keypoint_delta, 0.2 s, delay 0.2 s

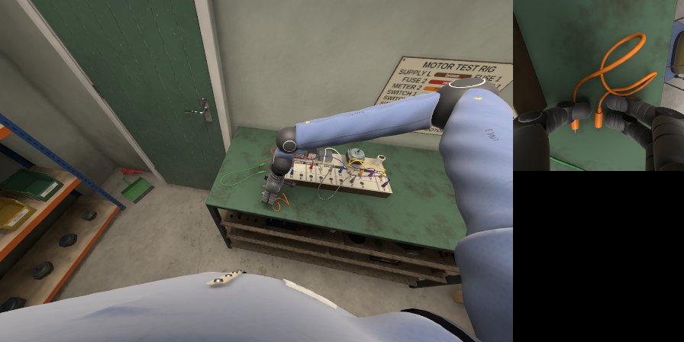R 65 746 430, -11 99 3, -35 -1 -94, 20, tips 0 -22 159, 15 21 160, -15 21 160. Base. Camera 752, 0 79 62, 100 0 0

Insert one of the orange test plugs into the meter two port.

R495505502498500496501500504t500500500i500501500m500500500 B500500500
